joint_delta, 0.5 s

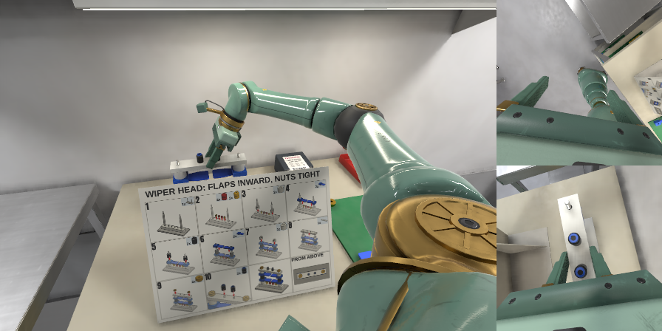R joints 85 65 -79 76 -96 83 -71, 555 -405 195, 29 41 -86, 81 -59 -1, 39. L joints 145 52 -119 98 163 -123 84, 424 304 402, 0 0 -100, 0 -100 0, 110. Torso joints 393. Base. Head -49 35. Camera 106 -66 567, 54 -61 -58, -75 -66 0

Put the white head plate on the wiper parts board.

R579539509539462595524461 L501500500501500500501500 B500500500 E501500
